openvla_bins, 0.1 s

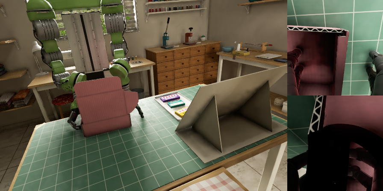R -271 155 749, 25 92 -30, 96 -19 20, 19, tips 18 -15 130, 18 20 130, -18 14 130, -18 -15 130. L -83 111 835, 9 91 41, 95 -19 23, 126, tips 18 74 147, 18 -74 146, -18 -74 146, -18 74 146. Base. Camera 453, -9 -91 -41

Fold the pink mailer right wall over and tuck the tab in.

128 128 128 128 128 128 35 128 130 127 128 125 127 128 126 126 128 131 127 128 128 128 128 128 128 236 128 128 128 128 128 128 128 128 128 128 128 128 128 128 128
